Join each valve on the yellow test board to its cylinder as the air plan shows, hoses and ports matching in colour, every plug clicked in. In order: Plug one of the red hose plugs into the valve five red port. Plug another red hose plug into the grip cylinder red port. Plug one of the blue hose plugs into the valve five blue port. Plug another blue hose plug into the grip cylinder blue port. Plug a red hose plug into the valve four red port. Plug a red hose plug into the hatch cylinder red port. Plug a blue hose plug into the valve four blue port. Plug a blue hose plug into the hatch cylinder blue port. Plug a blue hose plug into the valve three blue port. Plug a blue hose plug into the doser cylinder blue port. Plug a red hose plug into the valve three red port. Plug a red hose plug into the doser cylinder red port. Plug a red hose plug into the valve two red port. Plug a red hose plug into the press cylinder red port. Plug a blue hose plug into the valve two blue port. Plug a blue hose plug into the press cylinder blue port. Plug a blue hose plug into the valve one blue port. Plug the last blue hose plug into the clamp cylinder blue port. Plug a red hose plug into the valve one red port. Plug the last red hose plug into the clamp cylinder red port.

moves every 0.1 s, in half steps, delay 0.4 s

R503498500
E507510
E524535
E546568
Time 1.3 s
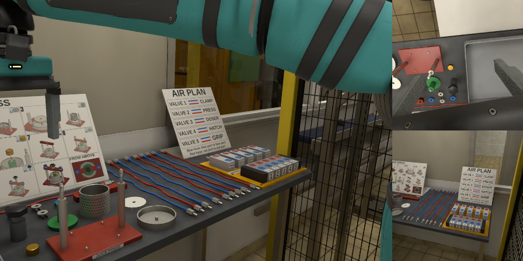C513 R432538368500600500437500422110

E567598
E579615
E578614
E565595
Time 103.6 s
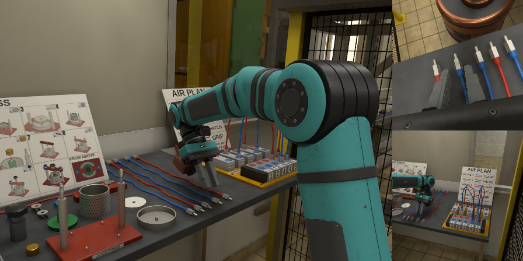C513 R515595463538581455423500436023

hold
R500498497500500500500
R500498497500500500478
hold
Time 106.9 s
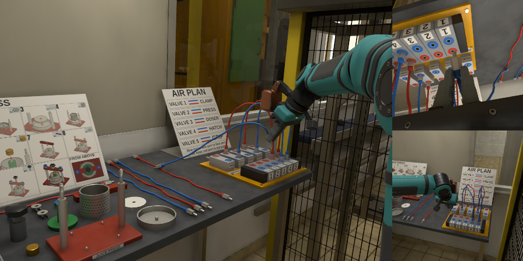C513 R564566503459580543427499431011

R521546556519502515500
R499546544
R492540531
R493522516501500501500
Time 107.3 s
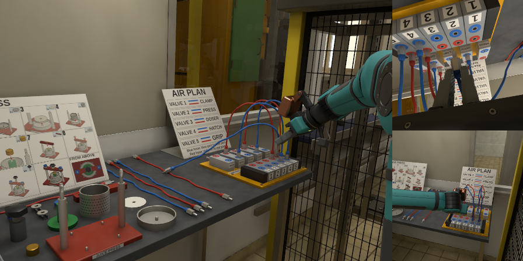C513 R574572515446563556428499431011

hold
R500498497
hold
hold
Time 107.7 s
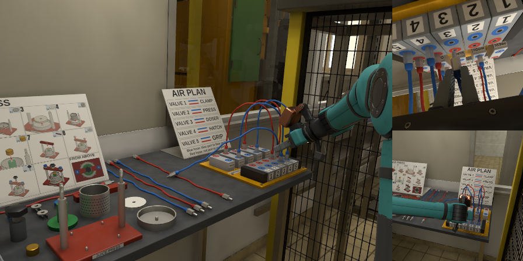C513 R573580522444559559427500431011

hold
hold
R500502497493500493500
R498508496486500486500
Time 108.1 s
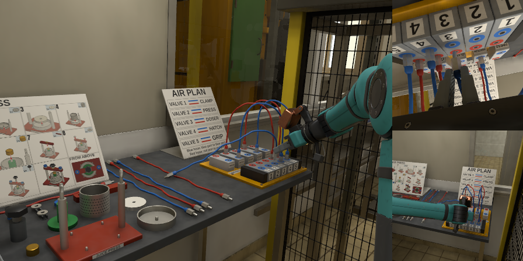C513 R573580522444559559427500431012

R497508497488500486500
R498506496
R500506497
R501512496
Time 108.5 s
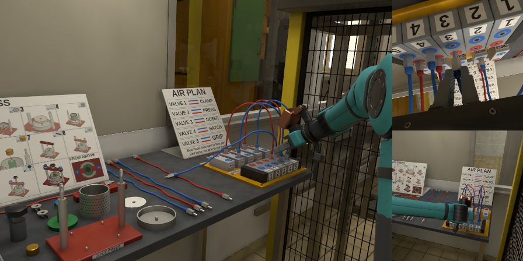C513 R573581522446563556427499431012

R501510499
hold
hold
R500506497500500503500
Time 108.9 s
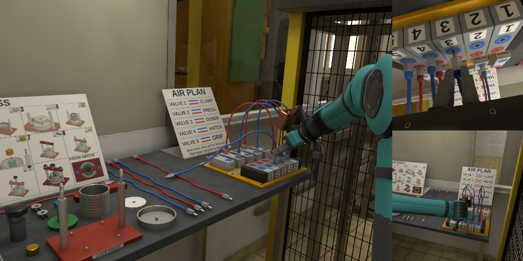C513 R573583522449566555427500431012

R501512499500500506500
R501518499500500506500
R500522497
R500524497
R499528499
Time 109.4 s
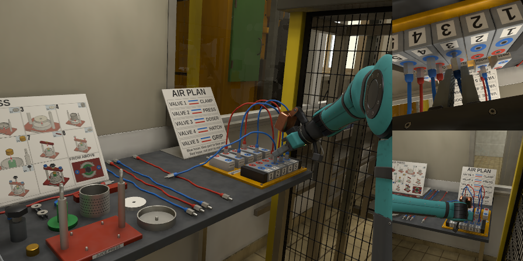C513 R573584522448565555427500431012

hold
hold
R499506499
R499496499
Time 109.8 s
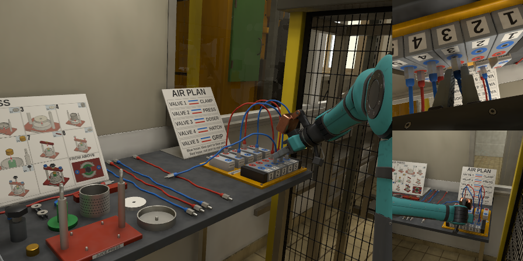C513 R573586521446563556427499431012

R499494499
hold
hold
R499494499501500501510
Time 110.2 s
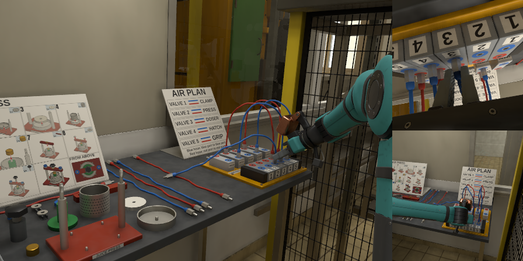C513 R573586522446563556427499431012

R499494499501500501507
hold
R508486488
R518468476
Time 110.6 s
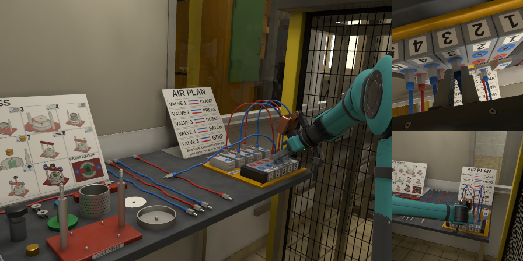C513 R573586522447565555428498431016

R514448453500496497500
R498438435500488494500
R472436423498480493500
R448440419497474492500
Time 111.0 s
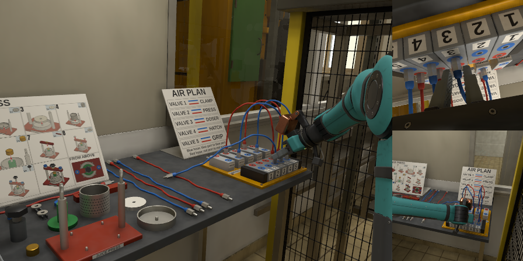C513 R574585521446564555428498431019

R428446419496470490500
R414452423495468488500
R401464440496466488500
R391482461495466489506
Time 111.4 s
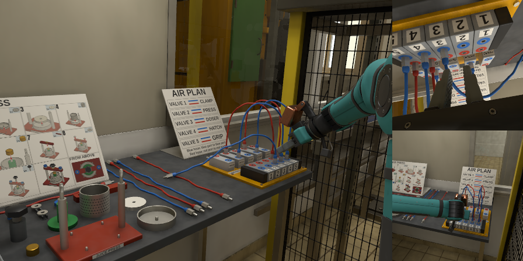C513 R572575509444566550434500425019

R382496481495468489500
R378504493496470488500
R378506496496470491500
R379508496496470491500
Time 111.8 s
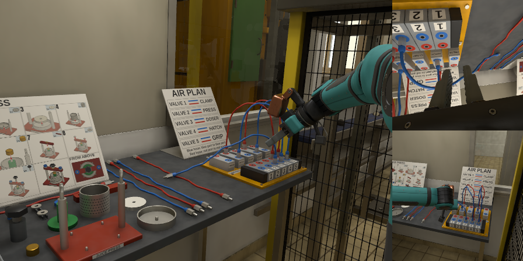C513 R556567497441572537450503413019

R380512499497470491500
R380514504497470490500
R386526513496470491500
R392536520496470491500
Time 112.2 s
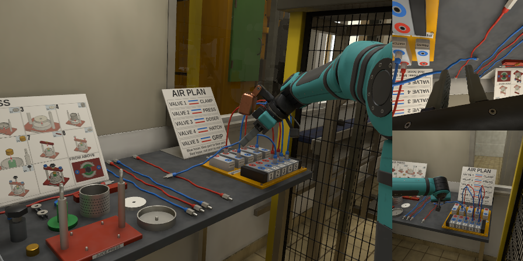C513 R533568496440577523468503405025

R396546524496470490500
R400550527497472490500
R409550525498474492500
R422548523498478494500
